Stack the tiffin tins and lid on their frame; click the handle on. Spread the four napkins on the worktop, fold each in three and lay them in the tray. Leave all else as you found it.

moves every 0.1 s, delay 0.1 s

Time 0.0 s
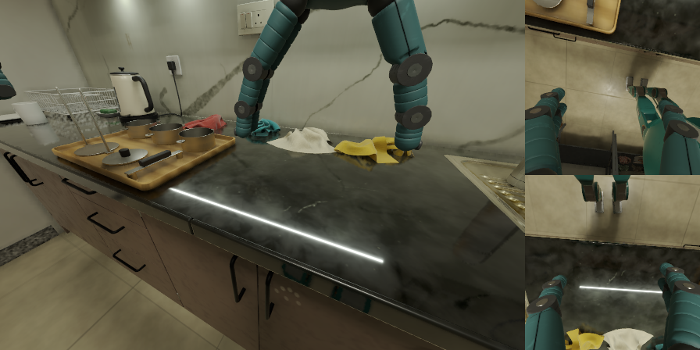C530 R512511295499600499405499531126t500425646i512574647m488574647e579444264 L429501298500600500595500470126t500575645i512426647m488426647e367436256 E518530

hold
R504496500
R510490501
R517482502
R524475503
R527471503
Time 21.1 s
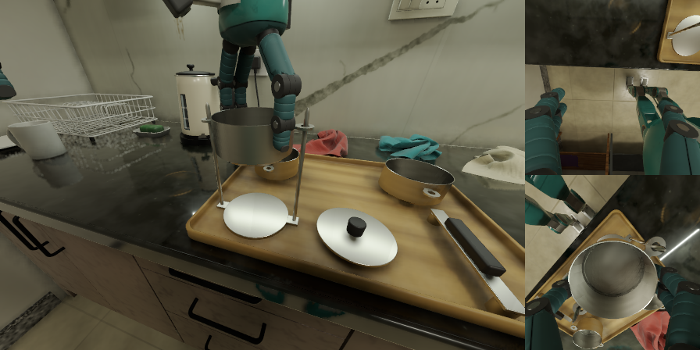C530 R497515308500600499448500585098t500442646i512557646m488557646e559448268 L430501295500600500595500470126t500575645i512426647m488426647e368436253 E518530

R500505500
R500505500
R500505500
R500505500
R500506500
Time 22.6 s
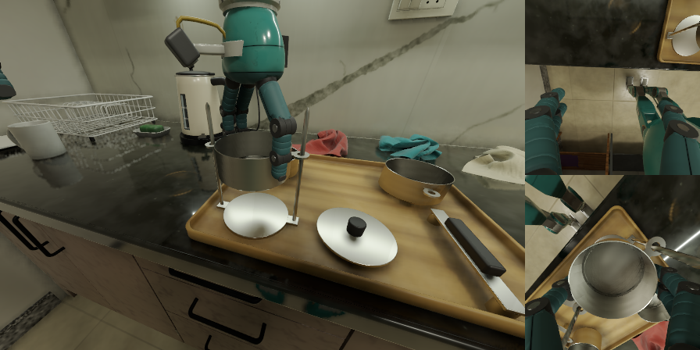C530 R497524308500600499448501585098t500442646i512557646m488557646e559452268 L430501295500600500595500470126t500575645i512426647m488426647e368436254 E518530

R500505500
R500506500
R500506500
R500505500
R500505500
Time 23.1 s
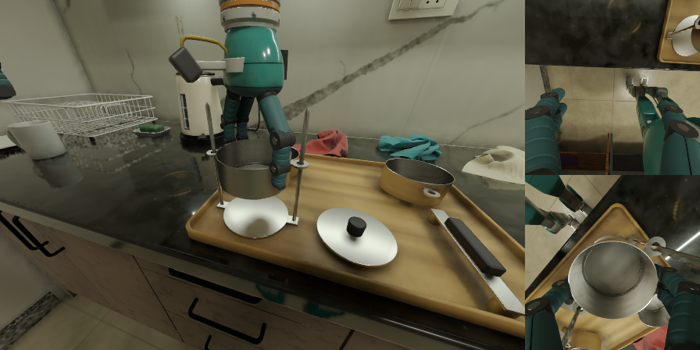C530 R497528308500600499448501585098t500442646i512557646m488557646e558454269 L430501295500600500595500470126t500575645i512426647m488426647e368436254 E518530

R500505500
R500505500
R500505500
R500505499
R500505499
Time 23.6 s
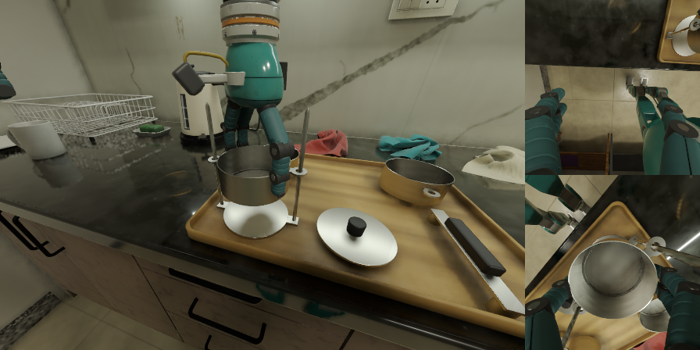C530 R497530308500600499448501585098t500442646i512557646m488557646e558456269 L430501295500600500595500470126t500575645i512426647m488426647e368436254 E518530

R500506500
R500506500
R500505500
R500504500
R500505500
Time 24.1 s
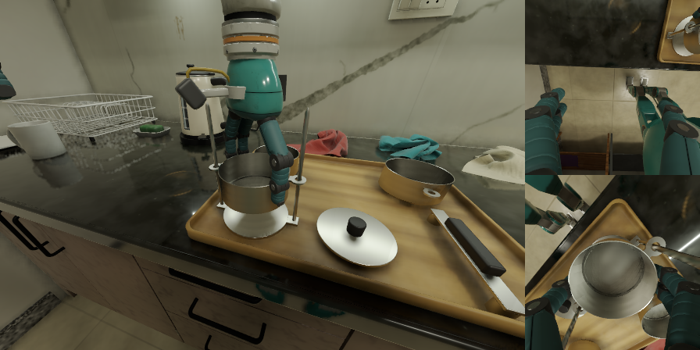C530 R497534307500600499448501585098t500442646i512557646m488557646e558458269 L430501295500600500595500470126t500575645i512426647m488426647e368436254 E518530

R500505500
R500505500
R500505500
R500505500
R500505500
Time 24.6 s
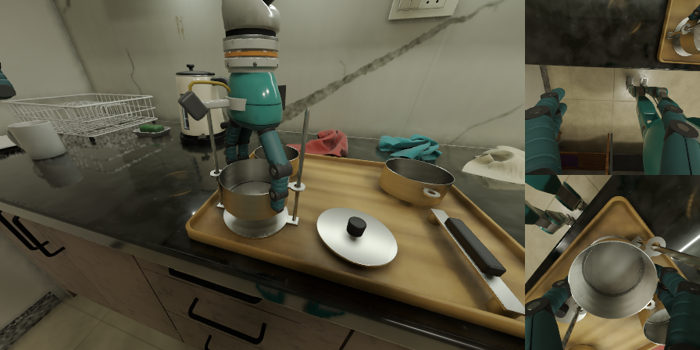C530 R497536307500600499448501585098t500442646i512557646m488557646e558459269 L430501295500600500595500470126t500575645i512426647m488426647e368436254 E518530

R500506500
R500506500
R500505500
R500505500
R500505500e499500500
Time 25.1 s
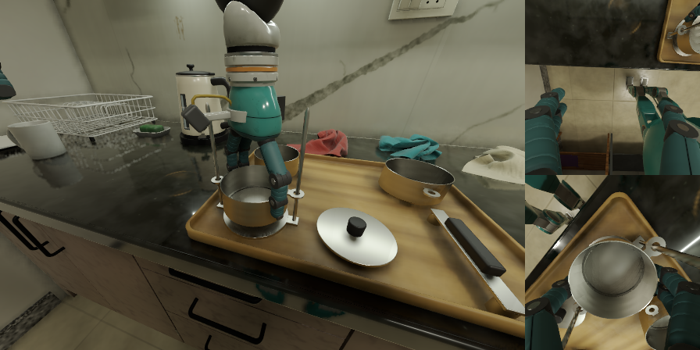C530 R497540307500600499448501586098t500442646i512557646m488557646e558461270 L430501295500600500595500470126t500575645i512426647m488426647e368436254 E518530

R500505500e499500500
R500505500e499501500
R500505500
R500504500
R500504500
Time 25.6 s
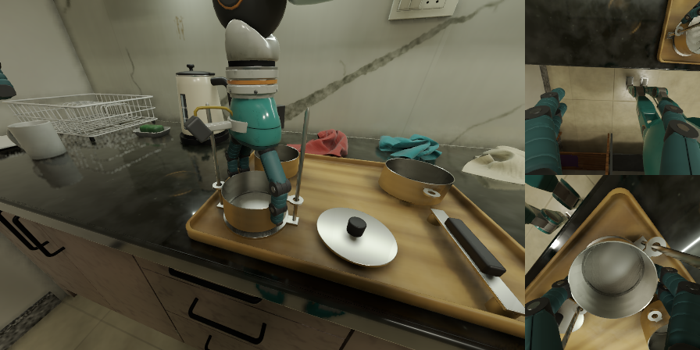C530 R497542307500600499448501585098t500442646i512557646m488557646e557462270 L430501295500600500595500470126t500575645i512426647m488426647e368436253 E518530

R500499500
hold
R500500500
hold
hold
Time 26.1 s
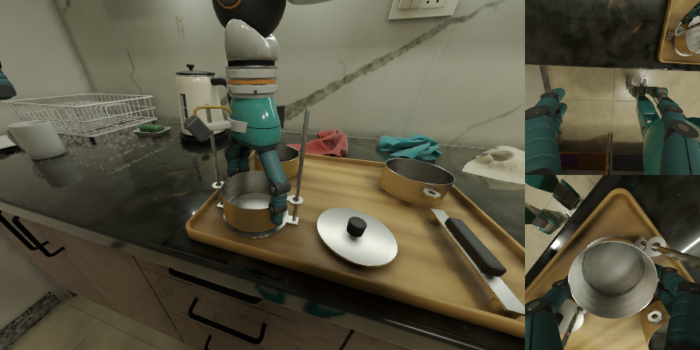C530 R497542307500600499448501585098t500442646i512557646m488557646e557462270 L430501295500600500595500470126t500575645i512426647m488426647e368436254 E518530

hold
Rt500518501i500484501m500484501
Rt500503500i500497500m500497500
Rt500499500i500501500m500501500
Rt500498500i500503500m500503500
Rt500497500i500503500m500503500
Rt500494500i500506500m500506500
Rt500488500i500512500m500512500
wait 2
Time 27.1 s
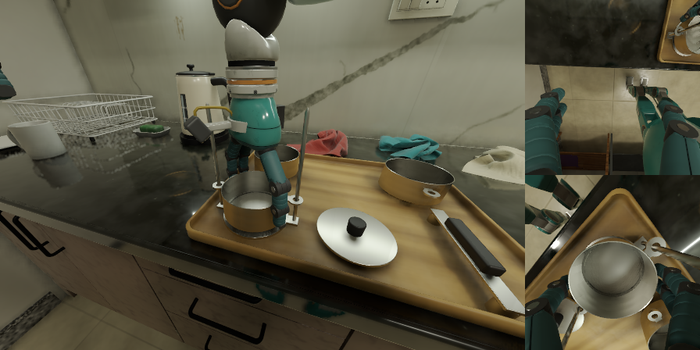C530 R497542307500600499448501585116t500433645i512566646m488566646e557462270 L430501295500600500595500470126t500575645i512426647m488426647e368436254 E518530

hold
hold
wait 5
R500499500
R500495500
R500489500
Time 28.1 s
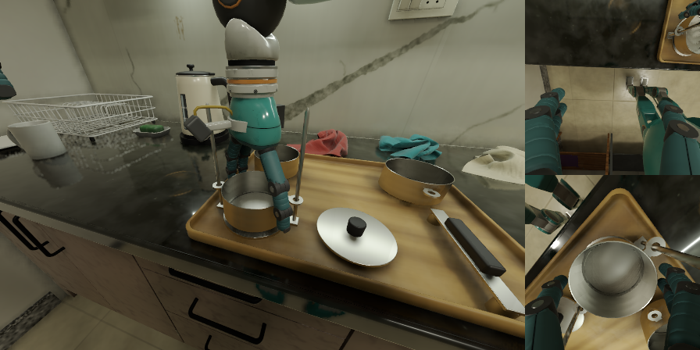C530 R497542307500600499448501586126t500427645i512572646m488572646e557462270 L430501295500600500595500470126t500575645i512426647m488426647e368436254 E518530

R500484499
R500479499
R500474500
R500471500
R500470500
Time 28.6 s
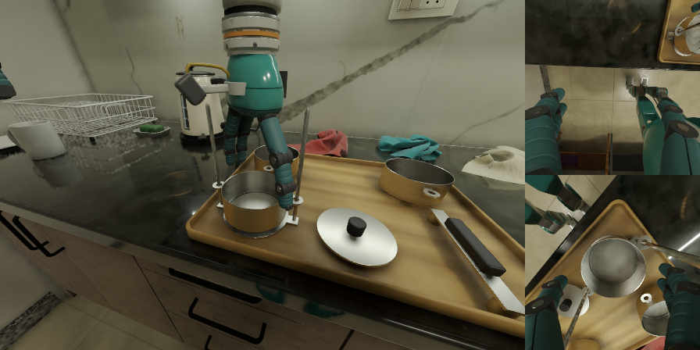C530 R497531307500600499448500586126t500427645i512572646m488572646e559457269 L430501295500600500595500470126t500575645i512426647m488426647e368436254 E518530

R500470500e501481497
R500470500e500481496 Le500500500
R500470500e500483496
R500470500
R500472500
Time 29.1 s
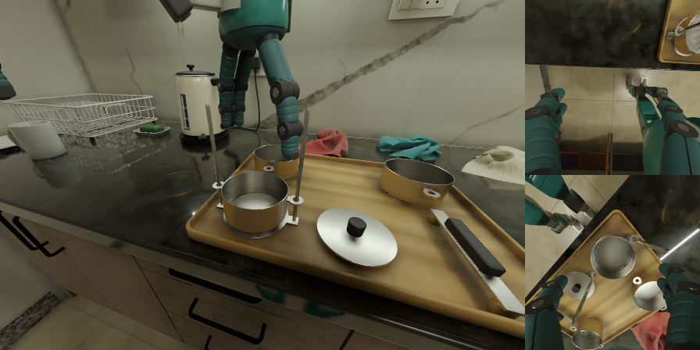C530 R497514307500600500448500585126t500427645i512572646m488572646e559447267 L430501295500600500595500470126t500575645i512426647m488426647e368436254 E518530

R500476500
R500481500
R500486500
R500490500
hold
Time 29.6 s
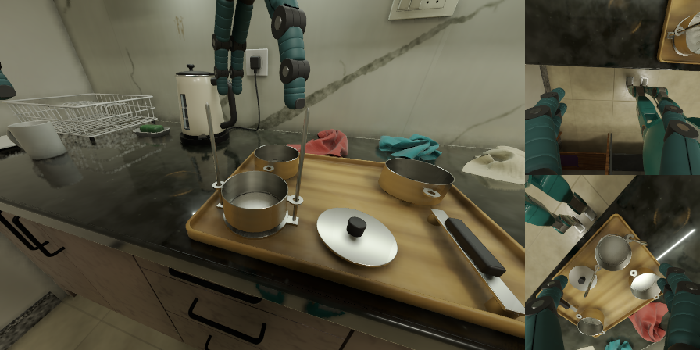C530 R497503307500600499448500585126t500427645i512572646m488572646e559441266 L430501295500600500595500470126t500575645i512426647m488426647e368436254 E518530

R500499500
hold
hold
R501497503500498500500
R502493506500496500500
R502489509500494500500
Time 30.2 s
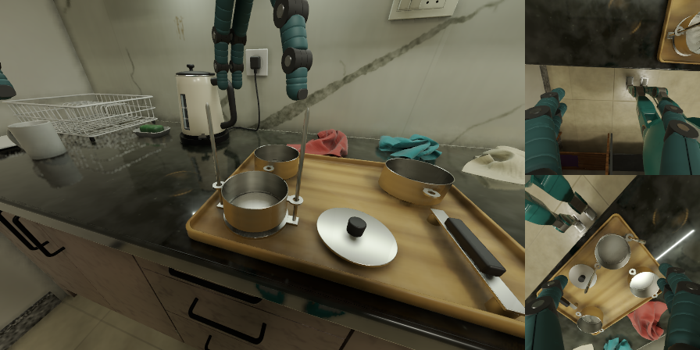C530 R497501308500600499446500584126t500427645i512572646m488572646e558441266 L430501295500600500595500470126t500575645i512426647m488426647e368436254 E518530

R503487512500492500500
R503490512501490500500
R503495511501488500500
R503499511500487500500
R503502510500487500500
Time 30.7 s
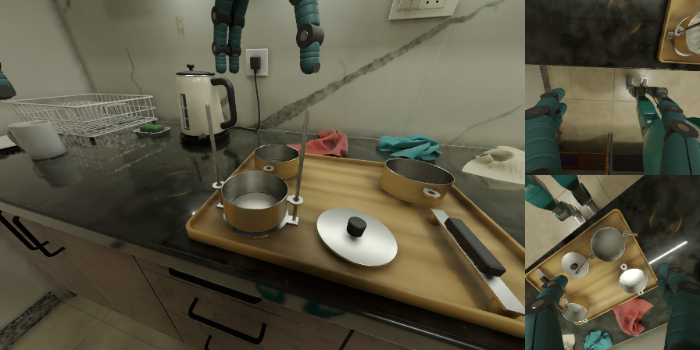C530 R499496314500600500434500575126t500427645i512572646m488572646e556441266 L430501295500600500595500470126t500575645i512426647m488426647e368436254 E518530

R502502509500488500500e495502501
R502502509500488500500e494501501
R503502510500488500500
R503503510500488500500
R502502509500487500500
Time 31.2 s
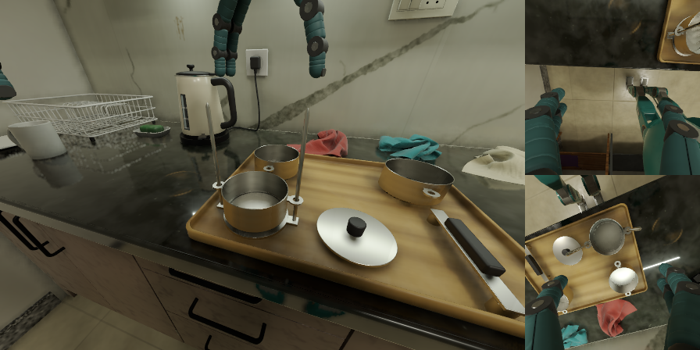C530 R500498320499600500416500555126t500427645i512572646m488572646e553443267 L430501295500600500595500470126t500575645i512426647m488426647e368436254 E518530

R502501509500487500500
R503501510500488500500
R503502510501488499500
R503502509501487499500
R502502509500487500500
